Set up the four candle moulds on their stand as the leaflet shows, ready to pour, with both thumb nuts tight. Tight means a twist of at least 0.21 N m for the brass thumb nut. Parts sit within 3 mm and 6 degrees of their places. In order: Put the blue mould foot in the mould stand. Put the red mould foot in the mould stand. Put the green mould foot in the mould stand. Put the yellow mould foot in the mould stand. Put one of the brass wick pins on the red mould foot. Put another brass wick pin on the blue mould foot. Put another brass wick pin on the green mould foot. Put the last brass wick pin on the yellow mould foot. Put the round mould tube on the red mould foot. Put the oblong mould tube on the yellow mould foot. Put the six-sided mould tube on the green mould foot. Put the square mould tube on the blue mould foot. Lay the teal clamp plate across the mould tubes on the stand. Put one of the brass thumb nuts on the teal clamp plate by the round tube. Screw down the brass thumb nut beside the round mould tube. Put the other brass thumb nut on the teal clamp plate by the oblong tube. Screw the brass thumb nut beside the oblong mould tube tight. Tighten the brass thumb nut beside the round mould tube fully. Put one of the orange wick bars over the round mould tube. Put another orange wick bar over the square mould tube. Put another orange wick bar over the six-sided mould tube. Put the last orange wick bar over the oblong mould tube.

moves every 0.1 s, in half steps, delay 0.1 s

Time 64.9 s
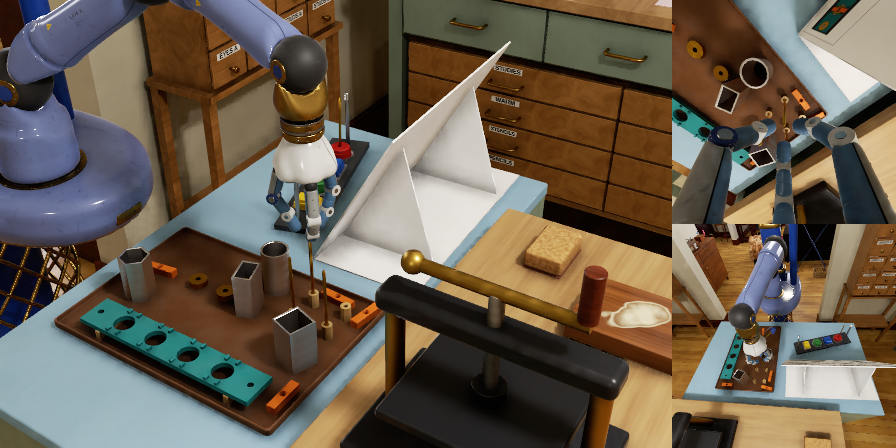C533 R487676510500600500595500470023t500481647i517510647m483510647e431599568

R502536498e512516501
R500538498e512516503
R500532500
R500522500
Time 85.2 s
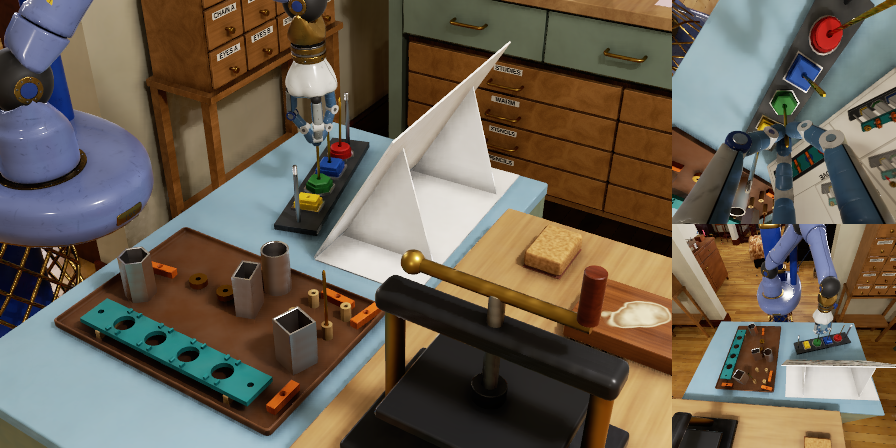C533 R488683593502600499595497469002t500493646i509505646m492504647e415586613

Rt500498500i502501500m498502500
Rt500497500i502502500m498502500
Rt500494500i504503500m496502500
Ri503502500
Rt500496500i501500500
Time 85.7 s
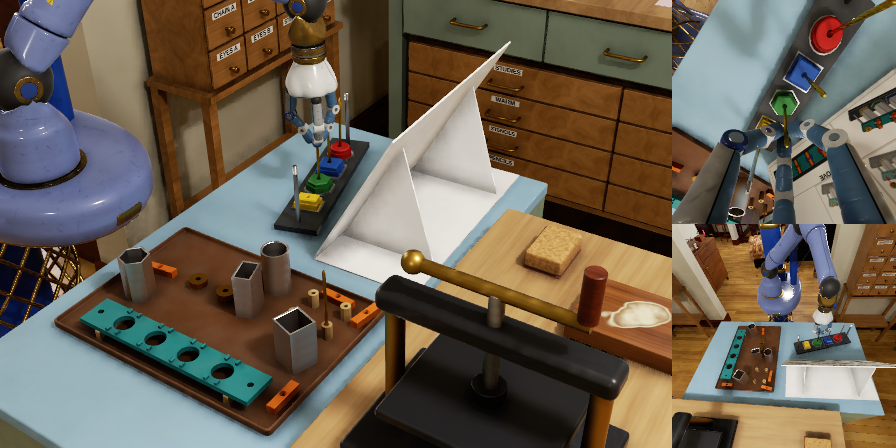C533 R488684593502600499595497469010t500488646i513508646m489506647e415586613

Ri499499500
R500490500
R500472500
R501446492
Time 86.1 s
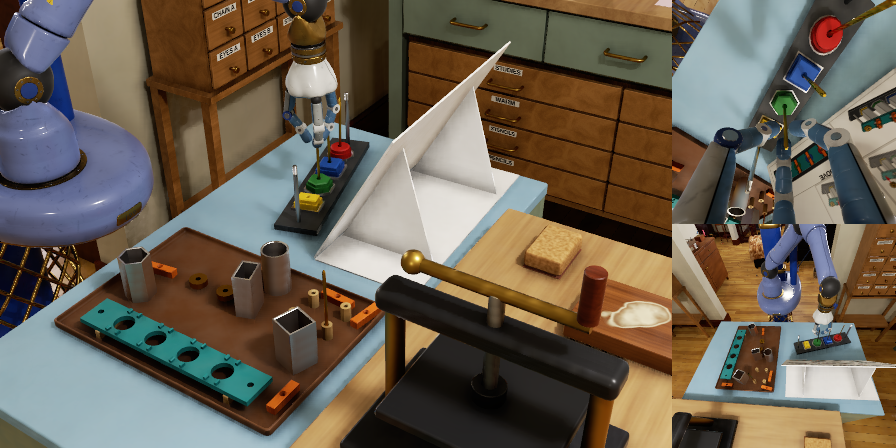C533 R488683593502600499595497469013t500486646i513508646m487507647e415586613

R500420478
R501422452t500495500i504503500m496503500e488484479
R502446422500498502500
R506472402i504502500
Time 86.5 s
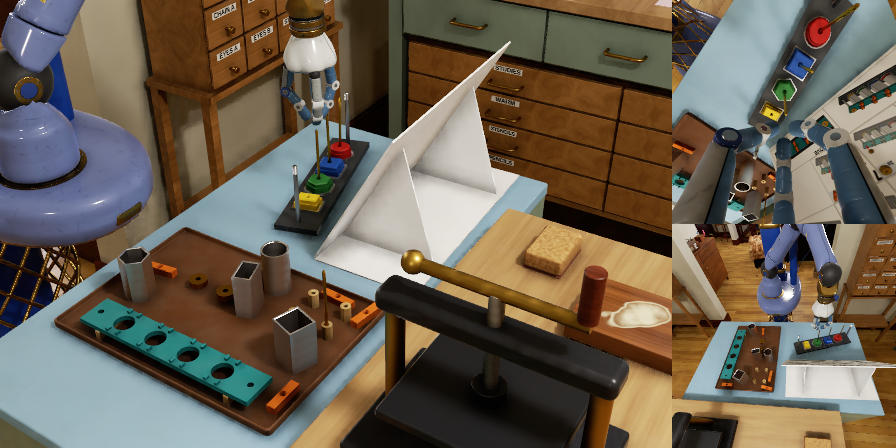C533 R488669588503600499595497469015t500484646i513508646m487508647e411582610

R505490390m498501500
R504500388
R505502390500498500500
R505502390
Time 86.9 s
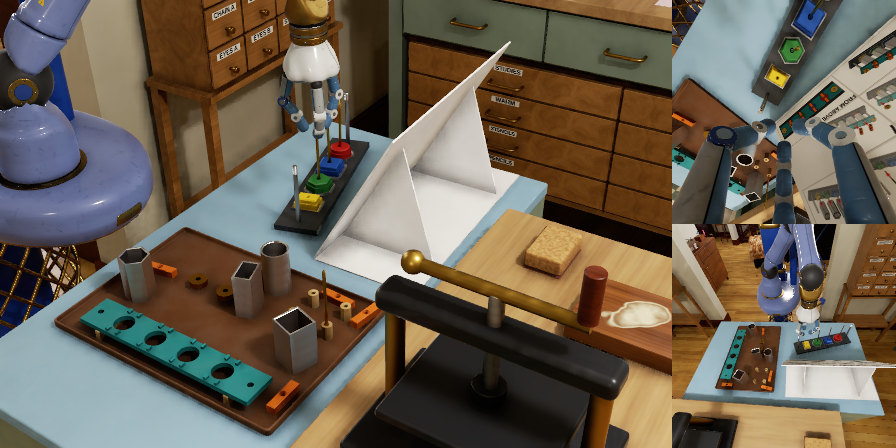C533 R489665563502600499595498470023t500481646i517510646m483510647e418584597

R503502390500498502500
R504502388e538530446
R505502388e536532443
R505502390e531534435
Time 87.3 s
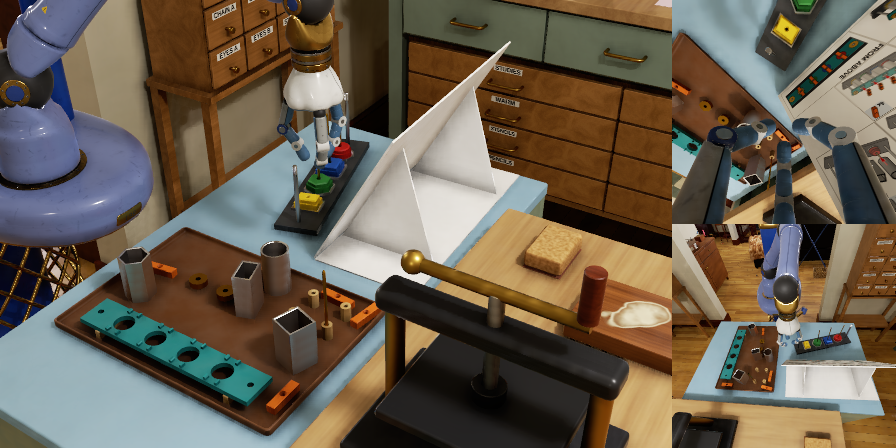C533 R490666539500600500596500471023t500481646i517510646m483510647e426590585

R503502390500498500500e528538426
R503502390e524546420
R505502390e521552414
R505502388498498500500
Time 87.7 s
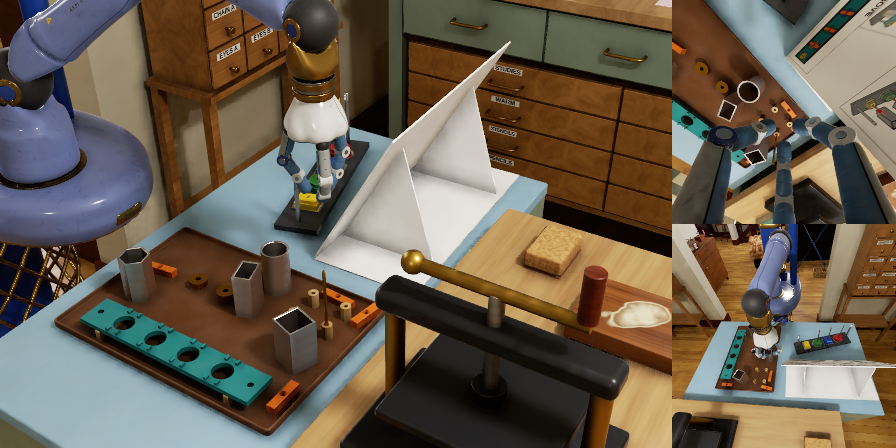C533 R491666518500600500596500472023t500481646i517510646m483510647e430597572

R507502388
R506516406500498498500
R503534434
R502542464
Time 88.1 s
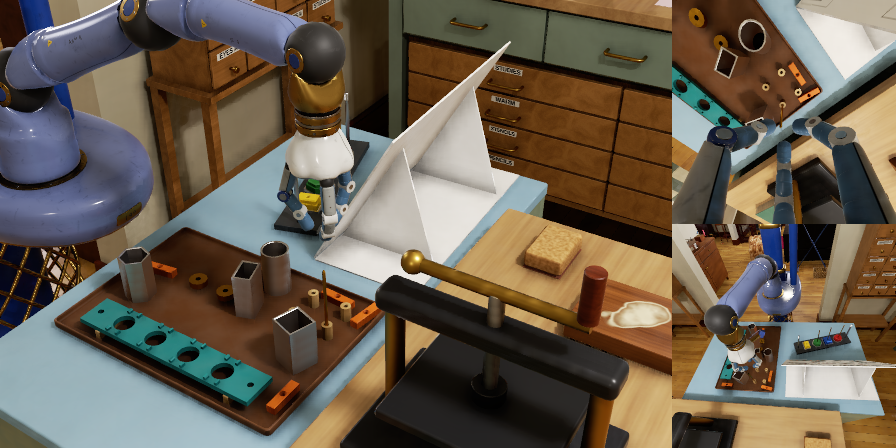C533 R492669494499600500596501473023t500481646i517510646m483510647e432616547

R501538486
R500524496
R500510500
hold
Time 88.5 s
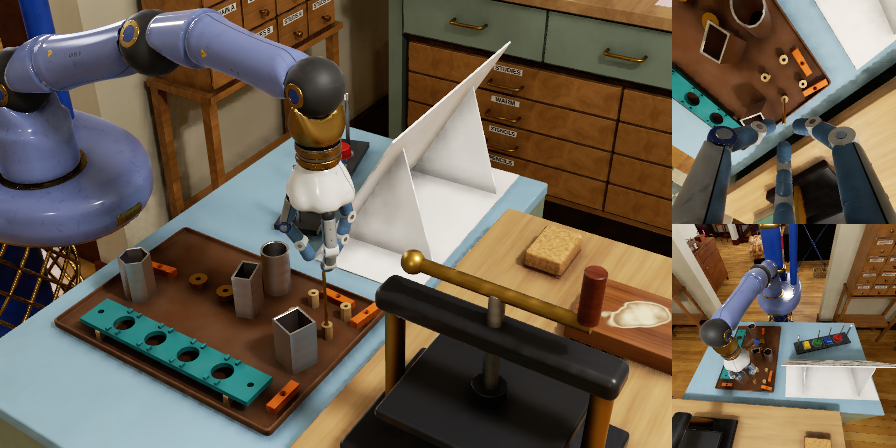C533 R492675491500600500596500473023t500481646i517510646m483510647e432618547

hold
hold
hold
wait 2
R500512500
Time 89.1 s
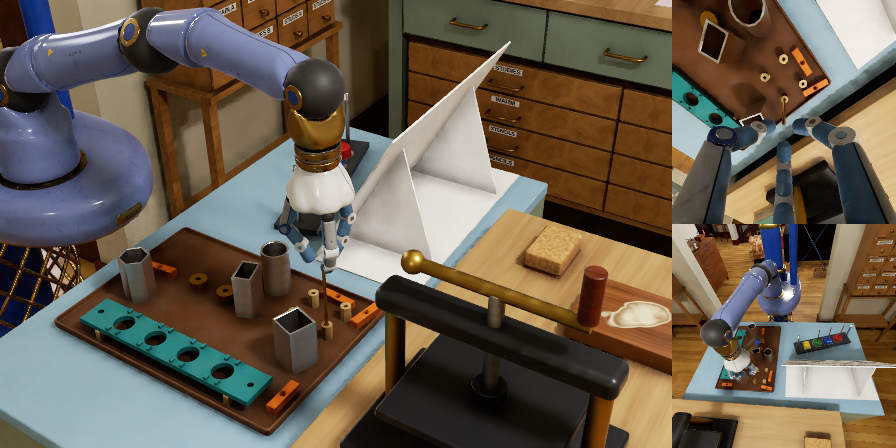C533 R492675491500600500596500473023t500481646i517510646m483510647e432618547

R500526500
R500536500
R500538500
R500532500
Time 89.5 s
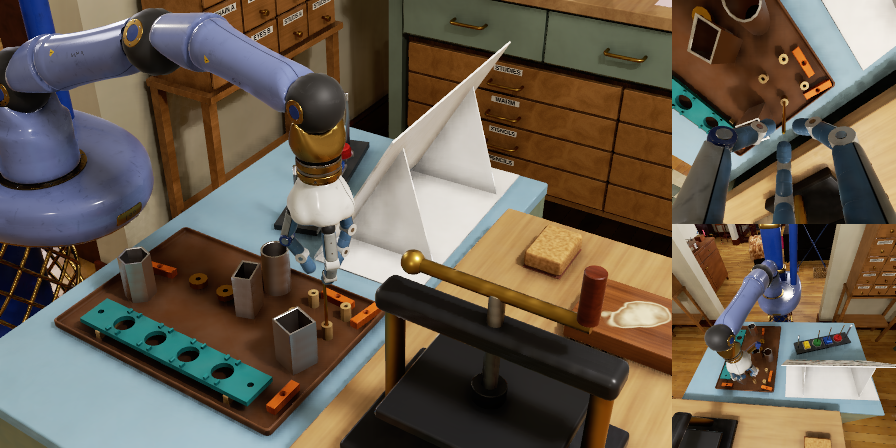C533 R492681491500600500596500473023t500481646i517510646m483510647e433618548

R500522500
R500510500500500500500
hold
hold
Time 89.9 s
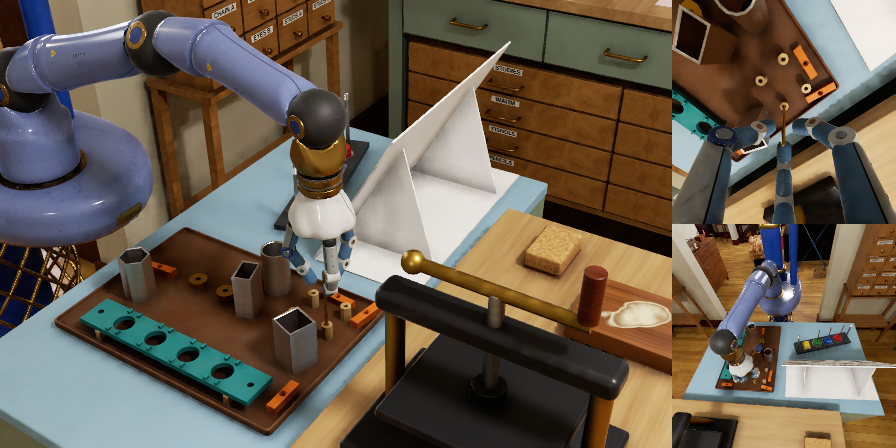C533 R492685491500600500596500473023t500481646i517510646m483510647e434619548

Rt500502500i498499500m502499500
Rt500504500i496498500m504498500
Rt500504500
Rt500504500i496498500m504497500
Rt500504500i496498500m504497500
Rt500504500i496498500m504497500
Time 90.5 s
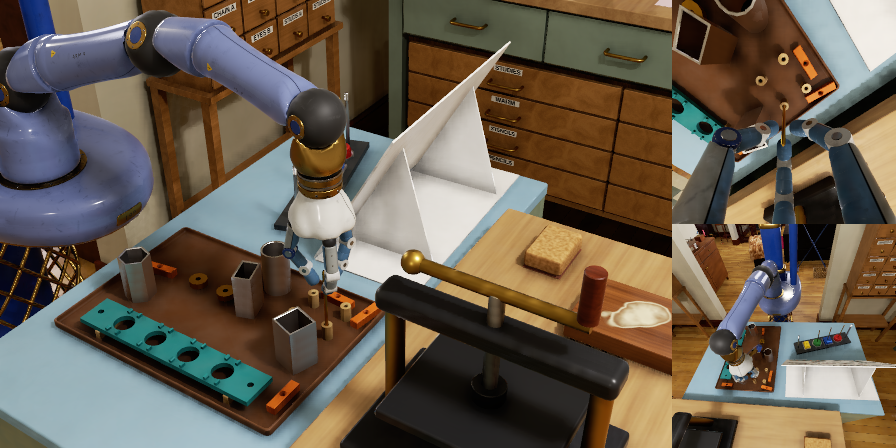C533 R492685491500600500596500473013t500486646i513508647m487507647e434619548

Rt500504500i496497500m505497500
Rt500504500i496497500m505498500
Rt500504500i496497500m505497500
Rt500504501i495497500m505497500
